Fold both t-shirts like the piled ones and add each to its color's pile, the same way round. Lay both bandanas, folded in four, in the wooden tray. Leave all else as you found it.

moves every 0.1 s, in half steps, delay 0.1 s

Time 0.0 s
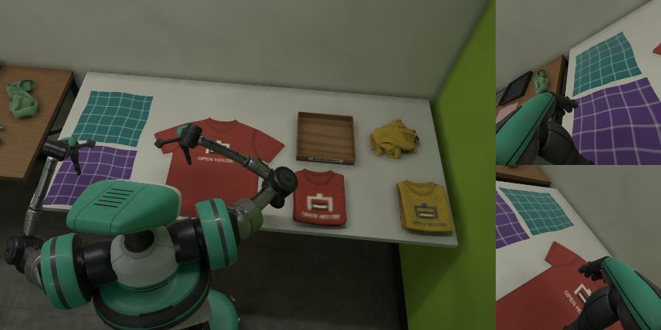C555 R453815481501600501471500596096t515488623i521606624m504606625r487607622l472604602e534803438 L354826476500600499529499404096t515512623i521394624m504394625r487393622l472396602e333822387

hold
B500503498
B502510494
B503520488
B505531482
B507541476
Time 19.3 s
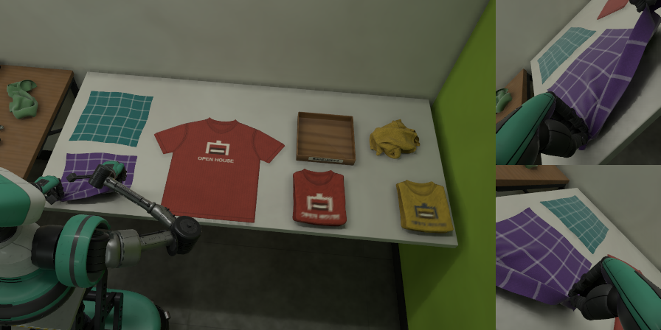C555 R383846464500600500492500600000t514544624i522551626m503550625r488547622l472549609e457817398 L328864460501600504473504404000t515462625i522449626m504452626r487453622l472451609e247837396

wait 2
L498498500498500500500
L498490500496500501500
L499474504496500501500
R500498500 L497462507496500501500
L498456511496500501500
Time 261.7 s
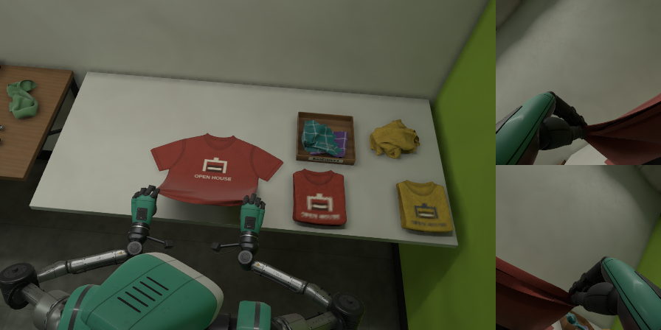C555 R509823433508554584505416553000t515545625i523556627m502553625r487547622l473549609e576811335 L428823441508553584495585447000t515454625i523445627m508445627r488453621l472451610e345807354

R496420501486500503500t506542476 L496420501486500501500
R496422499486498503500 L498422498486500501500
R495422497488498500500 L495422497488500500500
R495422497488500500500 L495422497488500500500
R493422495488500500500e497466525 L495422497488500500500
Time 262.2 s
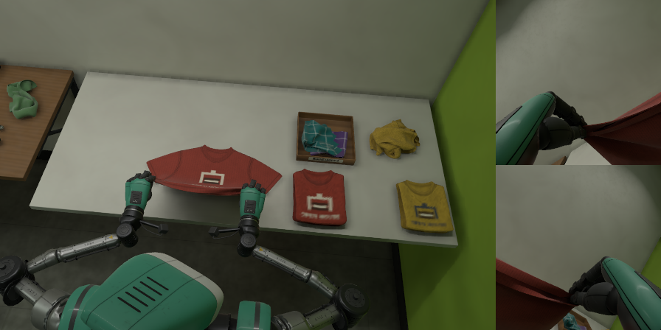C555 R508804433507563577506423563000t515545625i523556627m502553625r487547622l473549609e578803339 L428804441507563577494577437000t515454625i523444627m508444627r488453621l472451610e343799356

R495422495488500502500e499462525 L495422497490500502500
R494420493490500502500m503488494 L495422495490500502500
R494424491490500500500 L494426493488500500500
R494422493490500500500 L494422493488500500500e506466517
R494422493488498502500 L496422493488500500500e508466521
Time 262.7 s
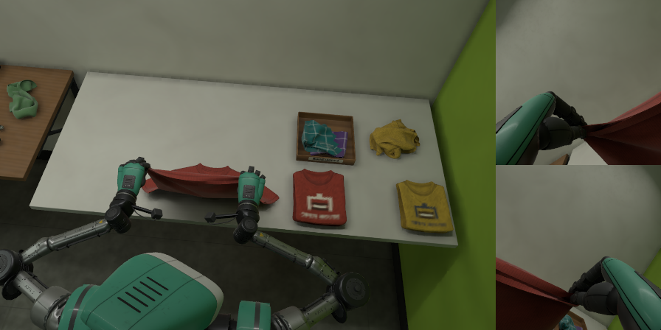C555 R506785432507570571506429570000t515546625i523556627m504553626r487547622l473549609e576795346 L426785439507571570493571429000t515453625i523444627m508444627r488453621l472451610e343791359

R496422491486498503500 L496422491488500500500
R495422487486500501500 L496424489486500501500
R494424483484500501500 L495424485486500501500
R495426477484500501500 L495426478484500503500
R495430468484498501500e479450525 L496430470482500504500
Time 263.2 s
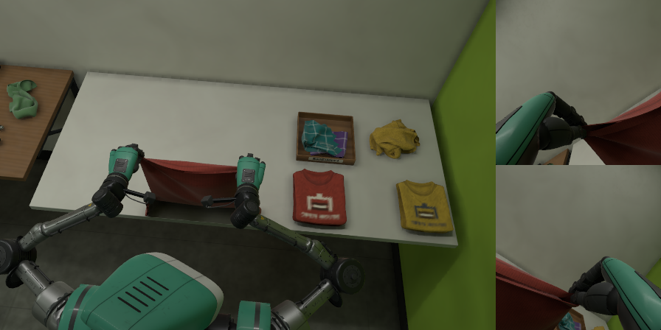C555 R505766429505579561508438578000t515546625i523556627m504553626r487547622l473549609e572786354 L425766436506579561493562422000t515453625i523444627m508444628r488453621l472451610e347783365

R495438466484500501500e478450523 L495438468484500501500
R495446466484500501500e480456521 L495446468486500501500
R494458473488500500500 L497460474488500500500
R498468480492498500500 L498470480492500502500
R500482490 L500482490494500501500
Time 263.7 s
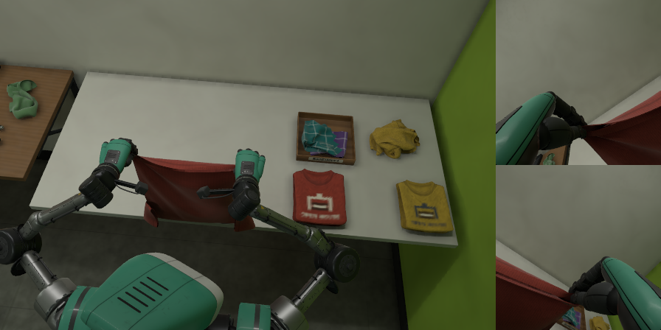C555 R504752421505586551508448585000t515546625i523556627m504553626r487547622l473549609e567775360 L424752429505586551492551415000t515453625i523444627m508444628r488453621l472451610e352775371

R501494496498500500500
L500498498
hold
hold
hold
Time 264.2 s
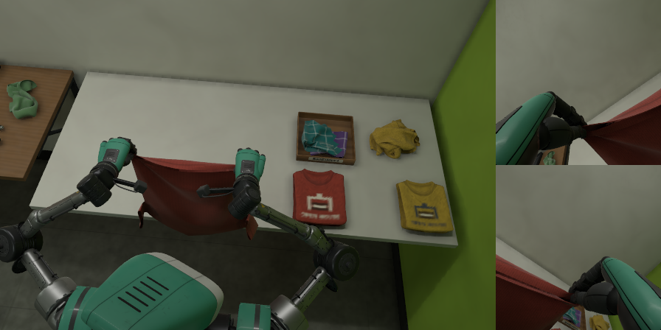C555 R504751420504587550508450586000t515546625i523556627m504553626r487547622l473549609e566773360 L424751428505587550491550414000t515453625i523444627m508444628r488453621l472451610e353773372

hold
hold
hold
hold
hold
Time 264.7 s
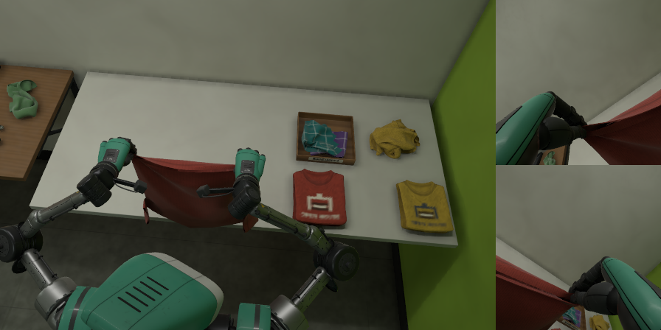C555 R504751420504587550508450586000t515546625i523556627m504553626r487547622l473549609e566773360 L424751428505587550491550414000t515453625i523444627m508444628r488453621l472451610e353773372

hold
R500498498
hold
hold
hold
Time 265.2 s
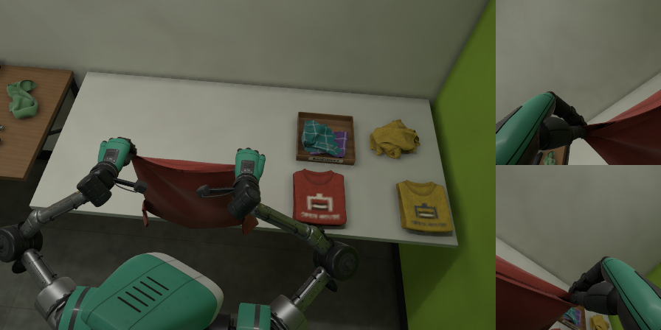C555 R504751420504587550508450586000t515546625i523556627m504553626r487547622l473549609e566773360 L424751428505587550491550414000t515453625i523444627m508444628r488453621l472451610e353773372

hold
hold
hold
hold
hold
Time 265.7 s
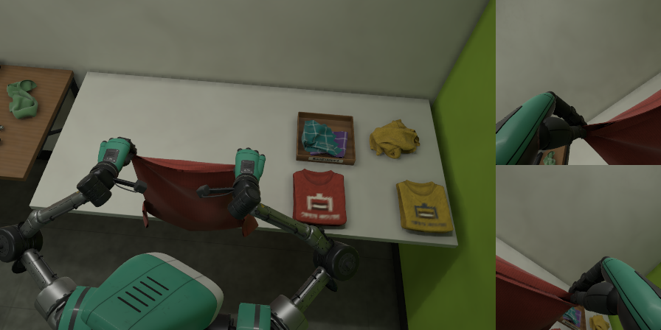C555 R504751420504587550508450586000t515546625i523556627m504553626r487547622l473549609e566773360 L424751428505587550491550414000t515453625i523444627m508444628r488453621l472451610e353773372

hold
hold
hold
hold
hold
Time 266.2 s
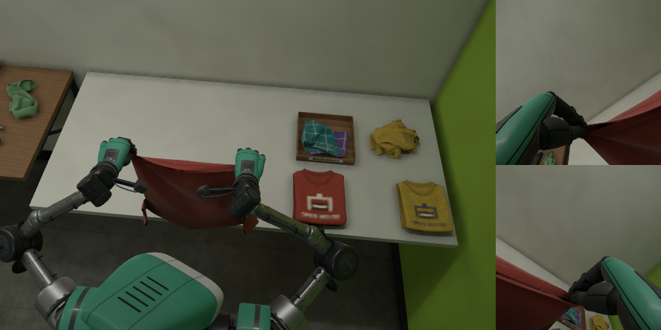C555 R504751420504587550508450586000t515546625i523556627m504553626r487547622l473549609e566773360 L424751428505587550491550414000t515453625i523444627m508444628r488453621l472451610e353773372

hold
hold
hold
R500516502498500500500 L500514502498500500500
R500534502496500501500 L500534502496498501500e485510489
R501558504494500499500 L500558502494498501500
